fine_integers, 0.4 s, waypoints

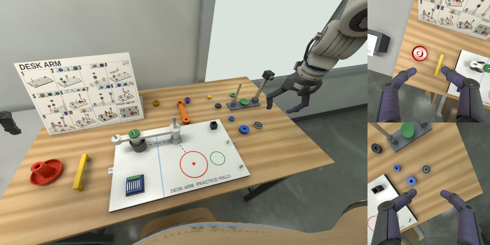R 378 -440 985, 13 -8 -99, -51 -86 0, 50, tips 0 -34 146, 0 33 146. L 360 354 1078, 28 10 -95, 35 -94 0, 52, tips 0 34 146, 0 -34 146. Base. Head -13 49. Camera 101 -18 1322, 64 -14 -75, -22 -98 0
37817,-44035,98508,29797,-8233,2214,4966,0,-3363,14588,0,3263,14628,35987,35399,107787,-30084,-5394,-4606,5166,0,3447,14618,0,-3379,14630,0,0,0,-2219,8494

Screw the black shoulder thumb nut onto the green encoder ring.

37877,-44065,98477,29794,-8232,2220,5016,0,-3368,14583,0,3300,14633,36049,35369,107779,-30087,-5395,-4603,5207,0,3523,14616,0,-3399,14631,552,-123,1242,-2215,8492
